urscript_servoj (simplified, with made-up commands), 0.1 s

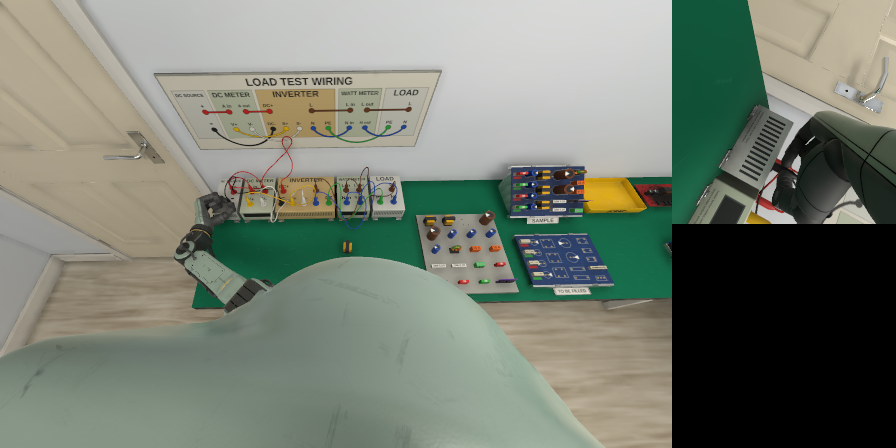R joints -70 29 42 -89 -55 23, 511 530 76, 89 -40 -24, 40 91 -2, 0, tips 21 43 129, 24 69 132, 8 55 76, -14 52 67. Torso joints 722. Base. Head 15 61. Camera 92 17 883, 46 12 -88, 26 -97 0
servoj([-1.2242, 0.5007, 0.7409, -1.5484, -0.9517, 0.3934])
rq_move(255)
set_thumb([0.021, 0.043, 0.129])
set_index([0.024, 0.069, 0.132])
set_middle([0.008, 0.055, 0.076])
set_ring([-0.014, 0.052, 0.067])
set_torso([0.722])
set_base([0.000, 0.000, 0.0000])
set_head([0.2631, 1.0722])

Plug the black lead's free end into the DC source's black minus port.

servoj([-1.2239, 0.5003, 0.7408, -1.5497, -0.9519, 0.3934])
rq_move(246)
set_thumb([0.021, 0.041, 0.129])
set_index([0.023, 0.072, 0.131])
set_middle([0.008, 0.054, 0.079])
set_ring([-0.014, 0.051, 0.070])
set_base([0.000, 0.000, -0.0001])
set_head([0.2653, 1.0722])
